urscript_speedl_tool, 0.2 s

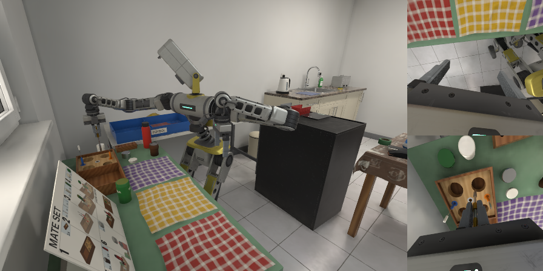R -626 400 1093, 0 100 0, 85 -1 52, 11. L 72 350 776, 0 100 -1, -21 1 98, 110. Base. Camera 592, 0 35 94, 100 1 0

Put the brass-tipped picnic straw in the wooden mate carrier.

speedl(in_tool([-0.113, -0.080, 0.009, 0.00, 0.00, 0.00]), a=5) # right
rq_move(237) # right
speedl(in_tool([0.000, 0.000, 0.000, 0.00, 0.00, 0.00]), a=5) # left
rq_move(0) # left
set_base([0.000, 0.000, 0.00])
